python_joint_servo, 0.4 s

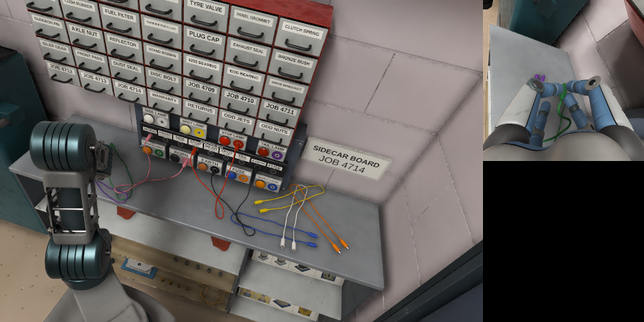R joints -57 34 13 139 -26 -31 63, 533 440 851, 61 66 -44, 74 -67 2, 7, tips 0 -13 156, 20 0 157, 0 12 156, -53 0 166. Torso joints 438. Base. Camera -96 -232 1644, 70 12 -70, 30 -94 14
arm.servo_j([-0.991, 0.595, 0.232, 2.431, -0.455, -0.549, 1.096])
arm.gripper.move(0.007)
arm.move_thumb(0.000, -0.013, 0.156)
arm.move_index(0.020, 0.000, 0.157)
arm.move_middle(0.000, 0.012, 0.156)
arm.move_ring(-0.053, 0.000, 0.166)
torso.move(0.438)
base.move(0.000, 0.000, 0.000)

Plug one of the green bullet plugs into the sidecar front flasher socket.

arm.servo_j([-1.046, 0.670, 0.301, 2.385, -0.191, -0.646, 1.121])
arm.gripper.move(0.000)
arm.move_thumb(0.000, 0.014, 0.139)
arm.move_middle(0.000, -0.028, 0.120)
